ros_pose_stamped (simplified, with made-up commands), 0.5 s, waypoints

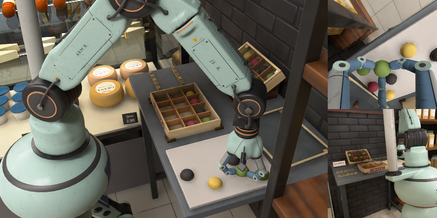R 428 -232 38, 0 0 -100, -48 88 0, 34, tips 0 -26 132, 21 12 132, -22 11 133. Base. Camera 106 -757 732, 17 77 -61, 96 -27 -7
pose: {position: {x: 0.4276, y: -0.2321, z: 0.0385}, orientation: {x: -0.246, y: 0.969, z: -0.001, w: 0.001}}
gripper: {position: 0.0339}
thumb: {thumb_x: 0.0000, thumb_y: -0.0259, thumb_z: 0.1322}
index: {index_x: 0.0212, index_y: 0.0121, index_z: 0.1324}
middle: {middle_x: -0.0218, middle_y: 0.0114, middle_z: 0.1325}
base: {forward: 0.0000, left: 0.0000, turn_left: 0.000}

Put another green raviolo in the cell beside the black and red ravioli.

pose: {position: {x: 0.4096, y: -0.1200, z: 0.0451}, orientation: {x: -0.217, y: 0.976, z: -0.001, w: -0.001}}
gripper: {position: 0.0188}
thumb: {thumb_x: 0.0000, thumb_y: -0.0227, thumb_z: 0.1303}
index: {index_x: 0.0159, index_y: 0.0084, index_z: 0.1294}
middle: {middle_x: -0.0148, middle_y: 0.0104, middle_z: 0.1295}
base: {forward: -0.0002, left: 0.0001, turn_left: 0.000}
